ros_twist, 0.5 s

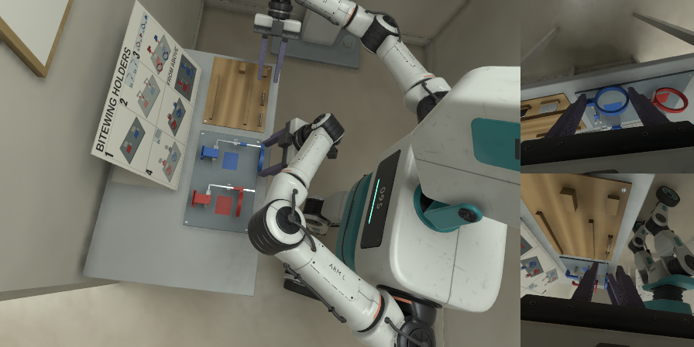R 467 -338 100, -14 69 -71, -98 -20 0, 38. L 392 -106 46, 44 14 -89, -19 98 6, 87. Base. Camera 406 229 960, -2 -30 -95, -94 -32 11

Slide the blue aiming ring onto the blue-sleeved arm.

right_twist: {linear: {x: 0.000, y: 0.000, z: 0.000}, angular: {x: 0.00, y: 0.00, z: 0.00}}
right_gripper: {position: 0.038}
left_twist: {linear: {x: 0.033, y: 0.007, z: 0.000}, angular: {x: 0.00, y: 0.00, z: 0.00}}
left_gripper: {position: 0.077}
cmd_vel: {linear: {x: 0.000, y: 0.000}, angular: {z: 0.000}}
